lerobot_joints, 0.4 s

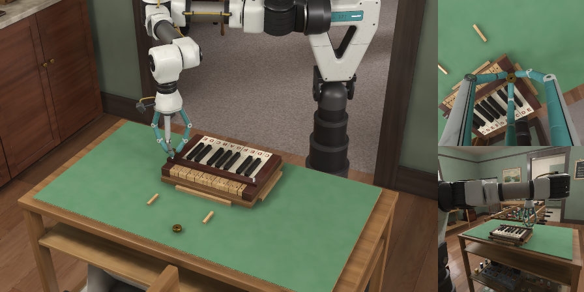R joints 79 101 -76 122 92 -89 -153, 359 -555 98, 0 0 -100, -100 10 0, 19, tips 0 -15 199, 15 8 199, -14 8 199. Torso joints 341. Base. Camera 1845 -456 1072, -84 2 -54, 4 100 -3
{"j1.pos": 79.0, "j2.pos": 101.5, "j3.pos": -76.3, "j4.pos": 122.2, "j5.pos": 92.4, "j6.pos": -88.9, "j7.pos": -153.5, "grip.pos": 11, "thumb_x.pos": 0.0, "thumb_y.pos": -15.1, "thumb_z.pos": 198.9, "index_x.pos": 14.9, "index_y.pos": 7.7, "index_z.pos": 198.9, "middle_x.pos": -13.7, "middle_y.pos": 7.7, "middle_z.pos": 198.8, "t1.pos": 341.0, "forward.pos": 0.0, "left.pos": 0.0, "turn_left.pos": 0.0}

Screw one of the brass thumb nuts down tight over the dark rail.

{"j1.pos": 78.3, "j2.pos": 101.5, "j3.pos": -77.1, "j4.pos": 122.2, "j5.pos": 91.7, "j6.pos": -87.5, "j7.pos": -153.4, "grip.pos": 2, "thumb_x.pos": 1.0, "thumb_y.pos": -7.4, "thumb_z.pos": 196.4, "index_x.pos": 2.3, "index_y.pos": 0.7, "index_z.pos": 193.9, "middle_x.pos": -4.1, "middle_y.pos": 2.2, "middle_z.pos": 195.5, "t1.pos": 341.0, "forward.pos": 0.0, "left.pos": 0.1, "turn_left.pos": 0.0}
